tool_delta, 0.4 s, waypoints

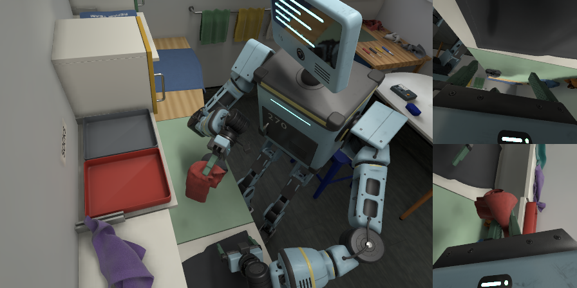R 37 712 494, -46 42 -78, -16 -90 -39, 14. L 158 933 344, -20 67 72, -96 0 -26, 110. Base. Camera 1012, 7 75 66, 100 -10 0

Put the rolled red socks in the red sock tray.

R435647493493476517494 L500500500 B500500500
